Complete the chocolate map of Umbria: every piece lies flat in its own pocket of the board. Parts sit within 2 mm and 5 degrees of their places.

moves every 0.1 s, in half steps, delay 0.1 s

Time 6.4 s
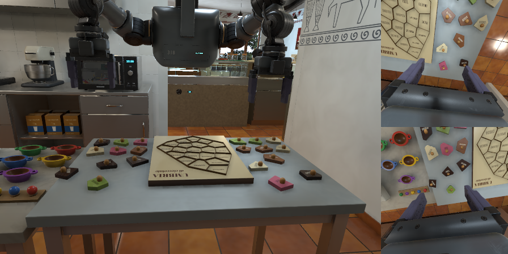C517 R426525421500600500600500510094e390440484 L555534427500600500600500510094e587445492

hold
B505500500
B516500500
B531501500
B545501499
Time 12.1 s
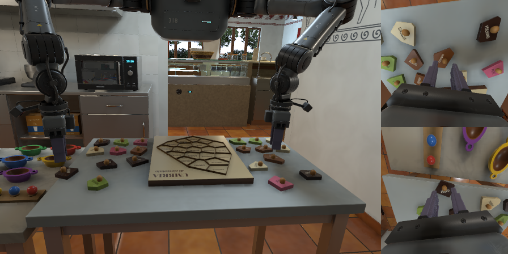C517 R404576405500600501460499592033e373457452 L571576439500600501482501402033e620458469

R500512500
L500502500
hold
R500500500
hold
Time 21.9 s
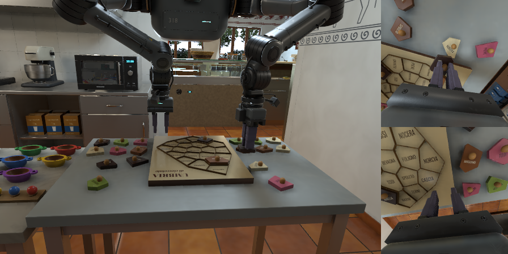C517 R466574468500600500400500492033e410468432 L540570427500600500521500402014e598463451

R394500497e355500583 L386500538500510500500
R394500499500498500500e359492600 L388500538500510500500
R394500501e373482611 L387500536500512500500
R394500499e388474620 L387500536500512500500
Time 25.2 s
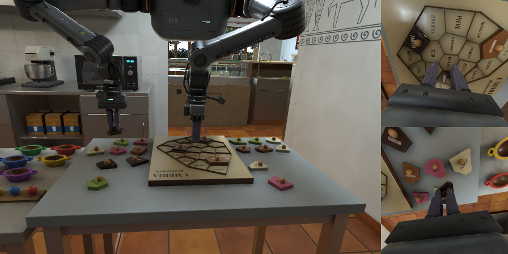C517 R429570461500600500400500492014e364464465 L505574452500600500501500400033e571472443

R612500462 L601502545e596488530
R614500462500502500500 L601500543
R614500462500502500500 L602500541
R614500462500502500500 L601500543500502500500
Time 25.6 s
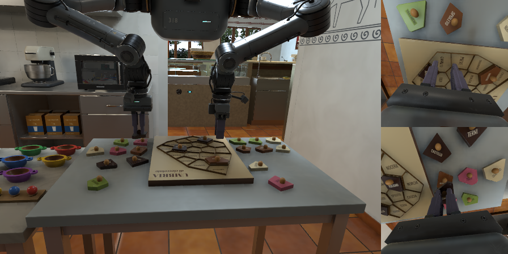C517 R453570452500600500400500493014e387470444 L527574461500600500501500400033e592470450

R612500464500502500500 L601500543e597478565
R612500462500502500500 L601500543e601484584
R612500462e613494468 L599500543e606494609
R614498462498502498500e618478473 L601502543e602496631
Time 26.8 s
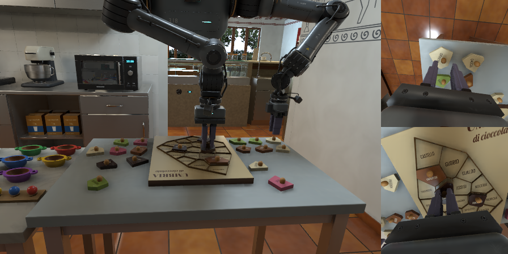C517 R512574432500600500400500496014e446473432 L587578486500600500499500400033e639458512

hold
hold
hold
R500508500500504500500 L498512500
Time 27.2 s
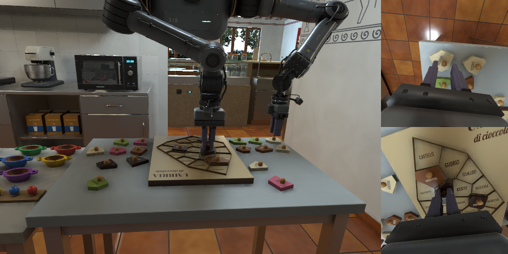C517 R511575432500600500400500496014e446474432 L588579486500600500499500400033e639459513

R500516498500506500500 L498522502
R500520500 L498526502
R500518500500500500519 L500524500500500500478
R500512500500500500500 L500516500
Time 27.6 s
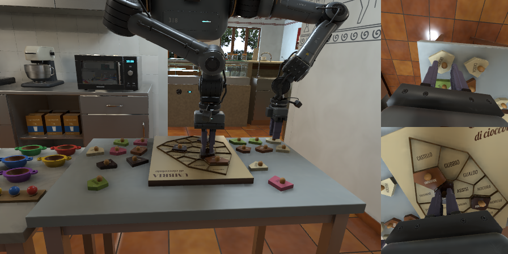C517 R512578432500600500400500499014e446476433 L587583486500600500499500400033e638461510

hold
hold
hold
hold
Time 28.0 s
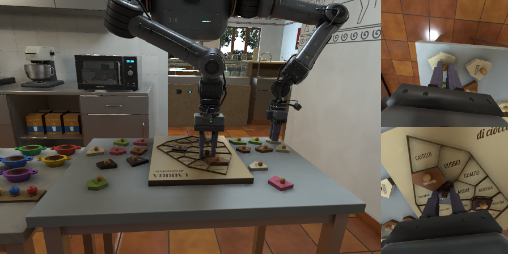C517 R512580432500600500400500499033e447476433 L587585486500600500499500400014e638462509

R500496500 L500496500500500500496
R498484500 L498478500
R493474503 L493456496
R470474516 L466442485500494500500
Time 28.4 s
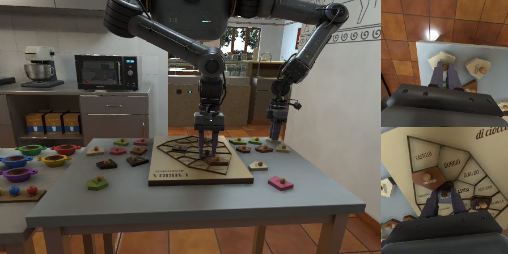C517 R511578432500600500400500499033e446476433 L587583486500600500499500400014e638461510

R446480534 L436440473502488500500
R421490547 L406458460502484500500e472524396
R409498557500498500500 L393478456500482498500e449538359
R402500560 L387492455500482498500e428546353
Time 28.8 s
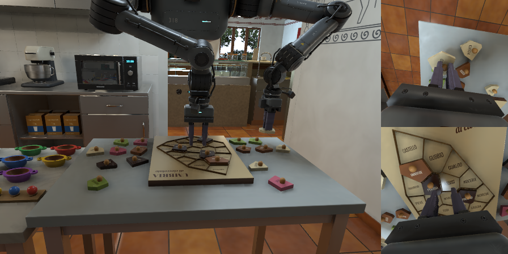C517 R501574439500600500400500499033e435474431 L575571481499600500507500400014e636462500

R404500562 L385498454500480500500e412542362
R406502560 L387500455500478500500
R406502560502498500500 L387500453500480500500
R404500560 L387500455500480500500
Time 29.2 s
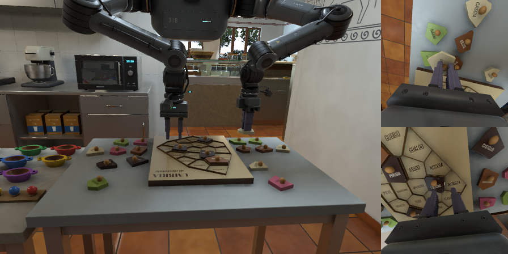C517 R480574452500600500400500498033e415474433 L550570471500600500522500402014e617471470

R406500560500498500500 L392500458500480500500e395520424
R408508559 L413506466500484502500e408498438
R418514553 L438512475500490502500e431492457
R441518539 L468522485500494500500
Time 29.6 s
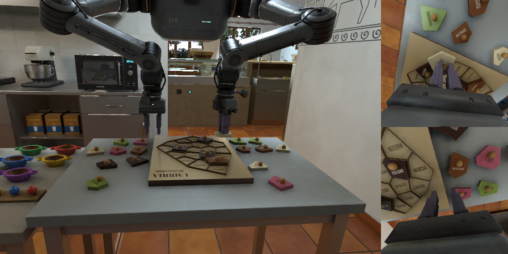C517 R459574465500600500400500497033e395474440 L527571462500600500535500406014e595475453

R462520525 L489526494
R483516511 L500518500
R496510501 L500508500
R500504498500498500500 L500502498
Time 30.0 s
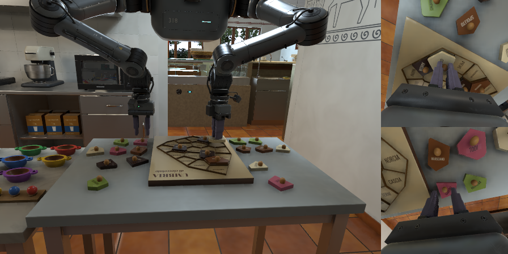C517 R449578472500600500400500497033e386475447 L523575460500600500537500407014e590477451

R502500500
hold
hold
R500510500e509500496 L502508500
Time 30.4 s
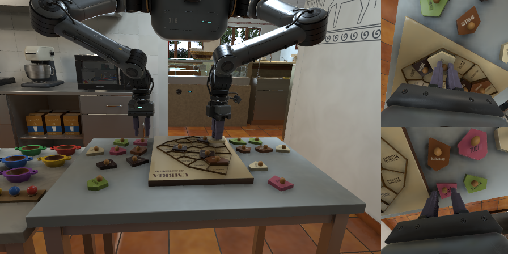C517 R449579472500600500400500496033e386476447 L523576460500600500537500407014e590477451

R500522500e508508500 L502516500500502500500
R500526500 L502520500
R500524502500500500478 L500518502500500500519
R498514500
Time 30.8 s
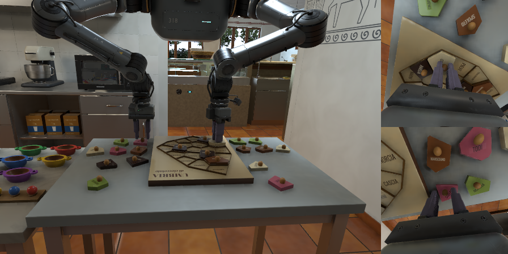C517 R450582472500600500400500496033e387477447 L523578460500600500536500407014e589478452

L500504500
hold
R500500500
hold
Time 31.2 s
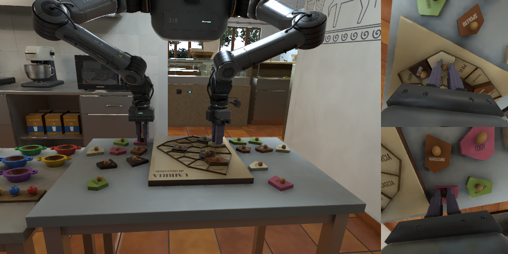C517 R449584472500600500400500496015e387478447 L523580460500600500537500407027e589479452

R500498500 L500496500
R502478498500502500496 L500484500
R506456493500504500500 L502472498
R524442472500512500500 L513474498500502500500
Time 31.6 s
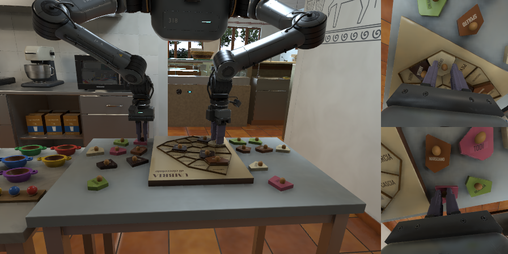C517 R450582472500600500400500496014e387477447 L523579460500600500537500407033e590479452

R544440452502522500500 L525480499
R565456432502530500500 L535490497500504500500
R574478419500536502500e570486457 L537496497
R579492414500538502500e573492462 L541500500500504500500
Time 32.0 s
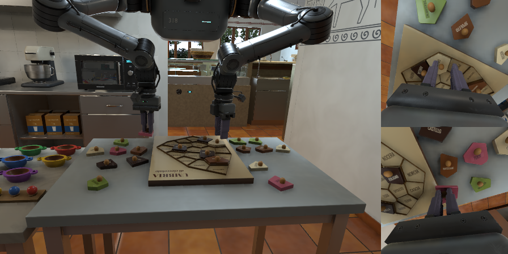C517 R456571464501600500400501508014e393472441 L526574460500600500536500407033e595475453

R579498414500538500500e570494469 L541500500500506500500
R579500414498538500500 L539500500
R576500416498538500500 L539500498500504500500
R576500416500538500500 L541500498500504500500e533482519
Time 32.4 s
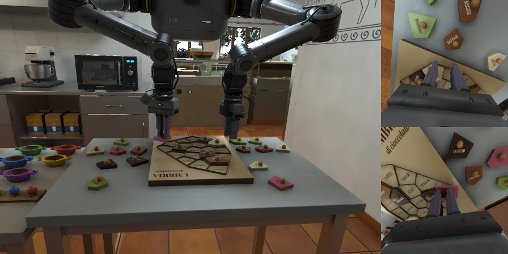C517 R476570443500600500408500540014e410471433 L536574459500600500532500405033e603473458

R574500419500536500500 L539502498500504500500
R561506433498528500500 L539506498500504500500
R542514453498520500500 L535512499500504500500
R522522474498512500500 L524520501
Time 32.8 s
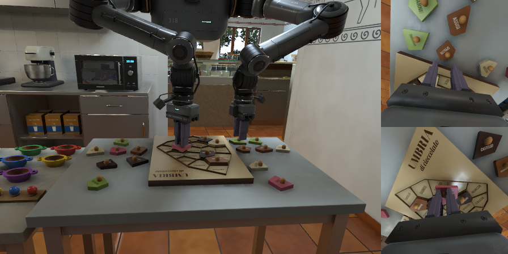C517 R491570426500600500422499562014e425472431 L545575459500600500529500404033e610470462

R508526489 L514522501500502500500
R500520498 L506516501
R500508502500500498500 L502508500
hold
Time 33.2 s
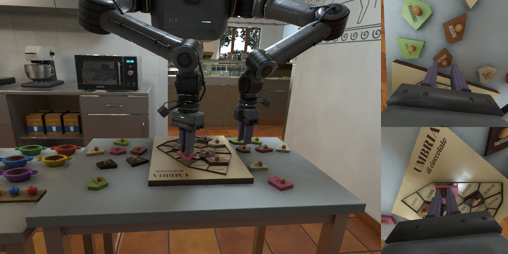C517 R494575422500600500425500566014e429475431 L549579459500600500527500404033e613471465

hold
R500500500
hold
L500502500
R500508500 L500510500
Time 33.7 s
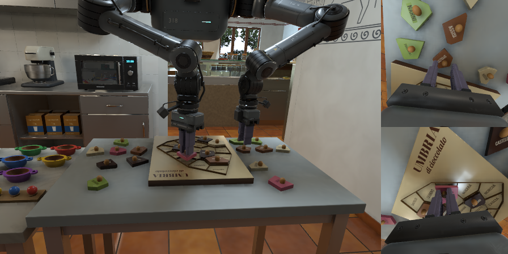C517 R494575422500600500425500566014e428475431 L549579459500600500527500404033e613471465

R500516500 L500520500
R500520500 L498526500
R500518500500498500519 L498524500500500500478
L500514500
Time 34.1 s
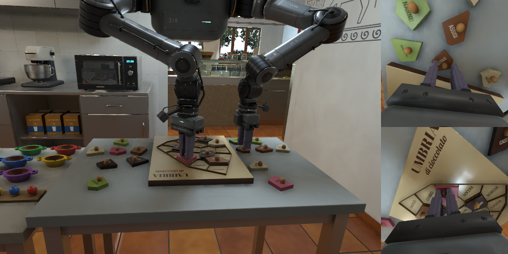C517 R494579422500600500425500566014e429476432 L549583459500600500527500404033e612473465

R500502500
hold
hold
L500500500
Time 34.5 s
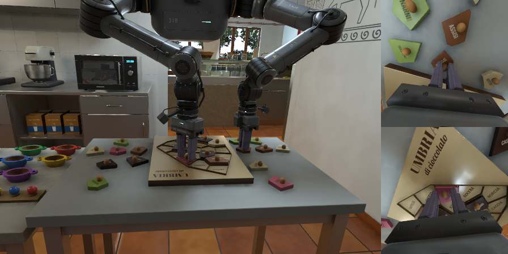C517 R494579422500600500425500566033e429477432 L549584459500600500527500404014e611474465

R500498500 L500496500
R498486500 L498478500500500500497
R492474498500502500500 L490458498500498500497
R464474497 L464442497500490500497e479476471
R433480497500502500500 L431438496500482500497
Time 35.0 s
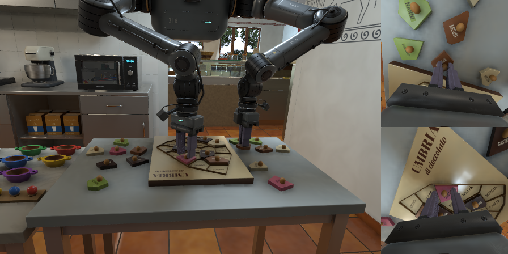C517 R493577422500600500425500566033e428476432 L548580459500600500528500404014e612472465

R403488495500504500500 L399456494500476500497
R389496496500504500500e403480515 L383480493502470500497
R380502496502504500500 L377494493502468500497e380516439
R383500495502504500500 L379498494500468500497e371500443
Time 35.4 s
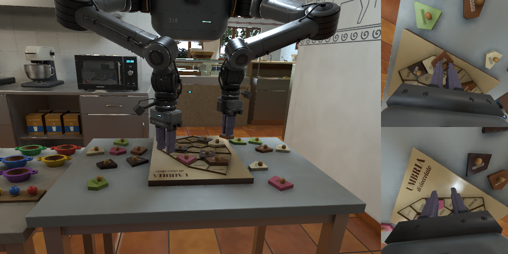C517 R474574421500600500427501568033e410472434 L528570458500600500544500410014e596473453

R383500495500504500500 L381498494500468500497e370496455
R384502497500504500500 L387500495500470500497e374494468
R389508496500504500500 L407506495500476500500e401502484
R401512494500504500500 L434512495500482500497e433512497
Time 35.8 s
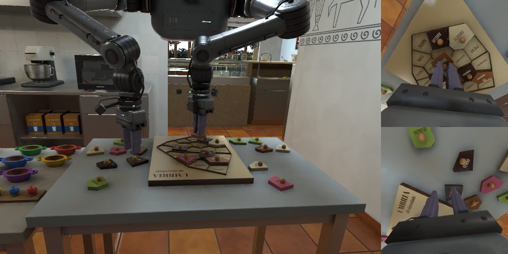C517 R448574420500600500429500570033e389467442 L502570456500600500564500423014e568472443

R427520497500504500500 L465522499500490500497
R455522499 L488526500500496500497
R482516500 L500520500500500500497
R494508499
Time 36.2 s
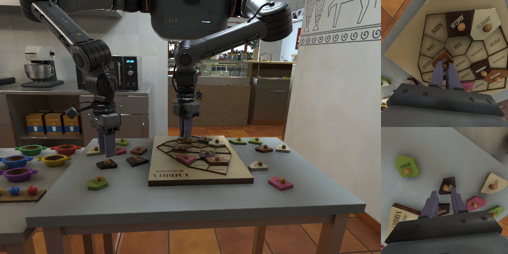C517 R432578420500600500430500572033e378466449 L493574456501600500571500429014e558476443

L500502500500500502497
L500500500500500502497
L502500500500500500500
L500500498500500500497
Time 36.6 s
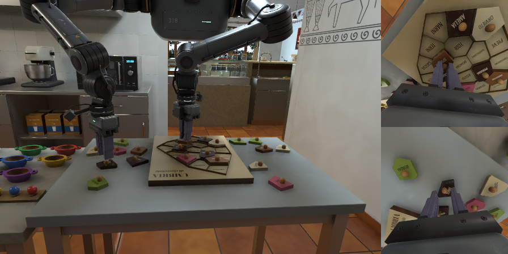C517 R431579419500600500431500572033e378466449 L493576456500600500571500429014e559476443

R500500500 L500500498500500500497
R502510500 L500508500
R502520500 L500516500500500500497
R502526502 L500518500500500500497
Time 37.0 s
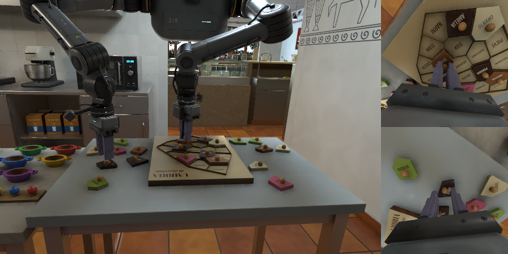C517 R431579419500600500431500572033e379467449 L493576456500600500571500429014e559477444

R500524502500500500478 L500516500500500500519
R500514500 L500510500
hold
hold
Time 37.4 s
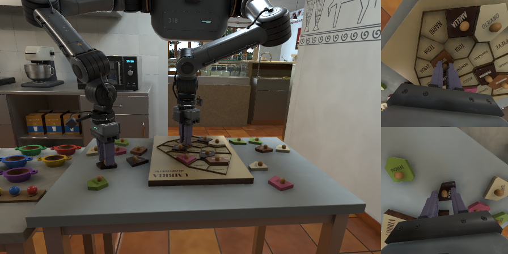C517 R431584420500600500430500572033e380469449 L493579456500600500571500429014e558479444

hold
hold
R500496500 L500498500
R502478502500500500496 L500486500
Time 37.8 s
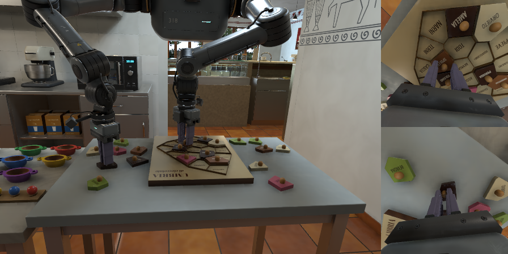C517 R431584420500600500430500572014e380469449 L493580456500600500571500429033e558479444

R507458506 L506474501
R527442520500502500500 L523474509
R549438539 L543480521
R570458555500504500500 L560490528e551488502
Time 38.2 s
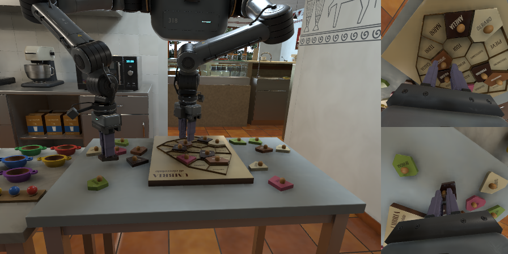C517 R434576422501600500431501572014e378466450 L495575456500600500571500429033e561476444

R583480566502506500500 L569498530e560490506
R588494571502506500500 L575500534500498500500e565494511
R588498569500504500500e565522462 L576500536
R588500569500504500500 L573500533
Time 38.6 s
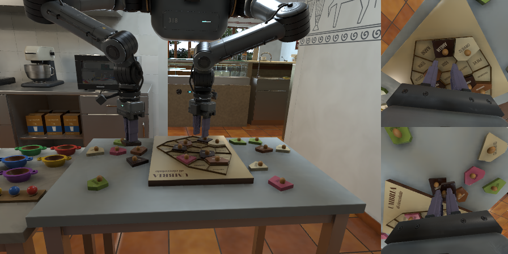C517 R451570435500600500434500575014e385468444 L509574463500600500571500430033e574474445

R588500569500506500500 L575500532
R588500571502506500500e595520464 L573500533
R588500571502504500500e608508463 L572502535
R586500567500504500500e617502467 L573500533
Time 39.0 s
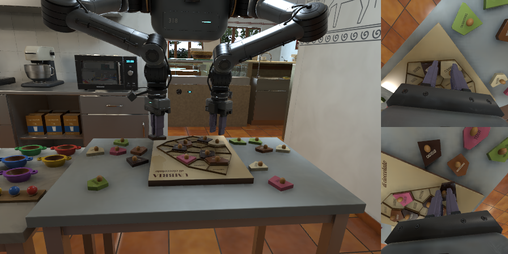C517 R470570451500600500437500577014e403473436 L526574471500600500571500430033e590473450

R581502563500506500500e617502477 L575502534
R565506552e594508491 L571506531
R547512538500504500500e572508498 L563512529e574508566
R526520522e547500499 L545520521e557516561
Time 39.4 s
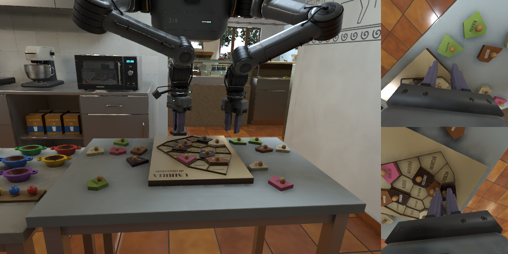C517 R487570464500600500439500579014e427474431 L542574478500600500571500430033e607471460

R509526508e522500500 L530522514
R500518500 L512516502
R500508500 L502508500
hold
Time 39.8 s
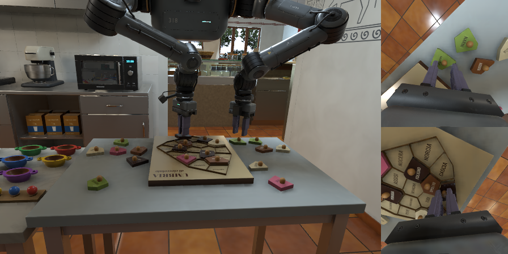C517 R491575467500600500440500580014e434475431 L549578481500600500571500430033e615473469

hold
hold
R500508500 L500512500
R500518500500498500500 L500522500
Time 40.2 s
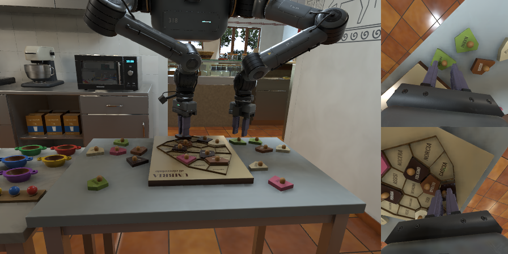C517 R491575467500600500440500580014e434475432 L549579481500600500571500430033e615474469

R500520502 L500526502
R500518500500500500519 L500524500500500500478
R500510500 L500516500
hold
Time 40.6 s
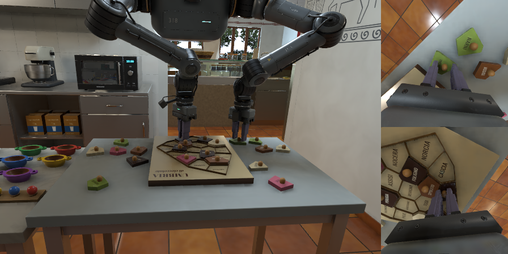C517 R491579467500600500440500580014e434478432 L549584481500600500571500430032e615476470

R500502500
hold
hold
R500498500 L500496498500500500496
R498486500 L498478498
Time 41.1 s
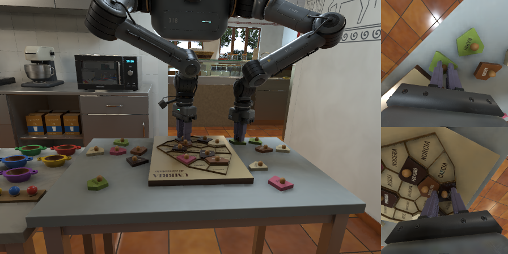C517 R491579467500600500440500580033e434478433 L549585481500600500571500430014e614477470

R492474500 L496456491500502500500
R465472501 L484442466500510500500
R436480501500502500500 L472438439500520500500e469458451
R408490502 L458456414500530498500e451462439
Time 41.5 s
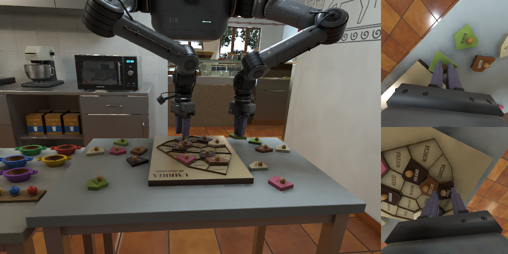C517 R488575468500600500440500580033e431475432 L548576478500600500569500427014e614473467

R393498503500504500500 L453478401500536498500e443472441
R385500503500504500500 L448494395500536500500e441482449
R387500506500504500500 L450498394500536500500e442482454
R389500506500504500500e359488561 L452500394498536500500e441486457
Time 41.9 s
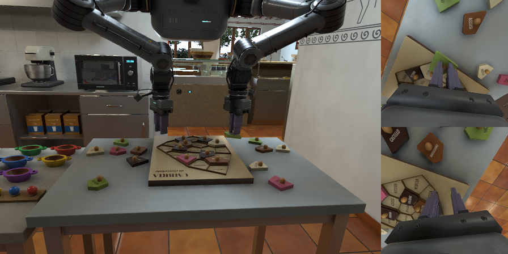C517 R465574468500600500442500581033e408471434 L538570457500600500549500413014e603466455

R389502504500504500500e349496590 L453500399498534500500e440488463
R391508504e358492604 L461506419500528502500e448494473
R401514504500502500500e382488607 L471512441500520502500
R428520504500502500500e421494586 L486522469500512500500
